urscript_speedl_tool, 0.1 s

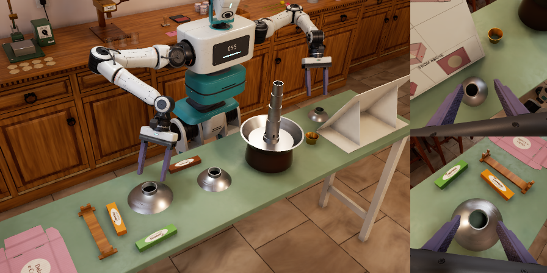R -191 922 1029, -20 86 -47, -92 0 39, 82. L 532 889 1569, 6 88 -47, -99 0 -14, 70. Base. Camera 1017, 0 59 81, 100 0 0

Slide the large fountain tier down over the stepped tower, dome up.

speedl(in_tool([0.000, 0.000, 0.000, 0.00, 0.00, 0.00]), a=5) # right
rq_move(91) # right
speedl(in_tool([-0.092, -0.076, 0.093, 0.10, -0.01, -0.20]), a=5) # left
rq_move(116) # left
set_base([0.000, 0.000, 0.00])
